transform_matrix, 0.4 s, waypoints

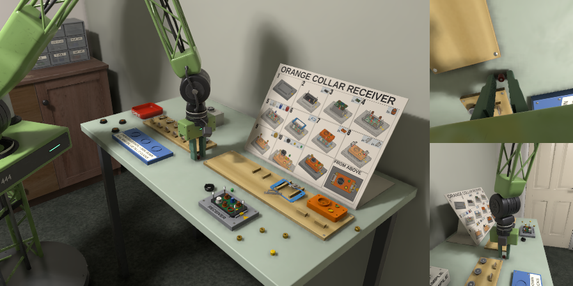R 669 228 822, 0 0 -100, -53 -85 0, 23. Camera 1069 -729 1410, -30 84 -46, 94 33 -1
matrix: 0.850 -0.527 -0.002 0.669 -0.527 -0.850 0.003 0.228 -0.003 -0.002 -1.000 0.822; gripper: 0.023

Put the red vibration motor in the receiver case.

matrix: 0.850 -0.528 0.000 0.669 -0.528 -0.850 -0.002 0.228 0.001 0.002 -1.000 0.821; gripper: 0.000
